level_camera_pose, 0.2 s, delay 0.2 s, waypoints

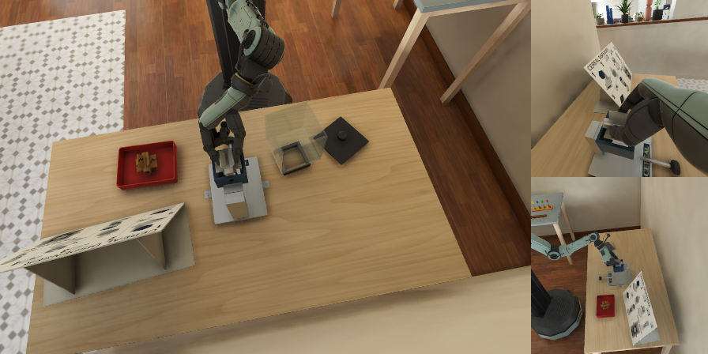R -111 640 325, 10 78 -62, -99 2 -14, 8, tips 20 37 148, 21 74 150, 9 54 78, -13 51 70. Base. Camera 1679, -2 92 39, 100 3 0
R472660331510578438401502486008t500500500i500500500m500500500r500500500 B500500500

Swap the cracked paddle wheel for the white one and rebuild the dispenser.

R472666331510578438401502486000t500504499i500497499m500499499r500499499
